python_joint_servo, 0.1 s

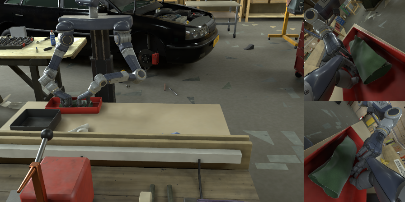R joints 62 31 -74 91 67 -78 -80, 445 -141 842, 21 7 -98, 0 100 7, 4, tips 15 37 125, 24 56 126, 6 57 126, -10 40 66, -21 39 59. L joints 34 37 -81 89 59 -58 -52, 439 -29 841, 21 -7 -98, 0 100 -7, 5, tips 15 -37 125, 24 -57 125, 6 -57 126, -10 -40 66, -21 -39 60. Torso joints 619. Base. Camera 2220 527 1744, -90 -5 -43, -5 100 -1
right.servo_j([1.086, 0.537, -1.296, 1.583, 1.171, -1.358, -1.404])
right.gripper.move(0.004)
right.move_thumb(0.015, 0.037, 0.125)
right.move_index(0.024, 0.056, 0.126)
right.move_middle(0.006, 0.057, 0.126)
right.move_ring(-0.010, 0.040, 0.066)
right.move_little(-0.021, 0.039, 0.059)
left.servo_j([0.596, 0.652, -1.406, 1.551, 1.031, -1.011, -0.903])
left.gripper.move(0.005)
left.move_thumb(0.015, -0.037, 0.125)
left.move_index(0.024, -0.057, 0.125)
left.move_middle(0.006, -0.057, 0.126)
left.move_ring(-0.010, -0.040, 0.066)
left.move_little(-0.021, -0.039, 0.060)
torso.move(0.619)
base.move(0.000, 0.000, 0.000)

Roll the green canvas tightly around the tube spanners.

right.servo_j([1.107, 0.524, -1.306, 1.596, 1.163, -1.365, -1.406])
right.move_thumb(0.015, 0.037, 0.124)
right.move_little(-0.022, 0.039, 0.059)
left.servo_j([0.606, 0.643, -1.415, 1.569, 1.017, -1.016, -0.893])
left.move_thumb(0.015, -0.036, 0.125)
left.move_little(-0.021, -0.039, 0.059)
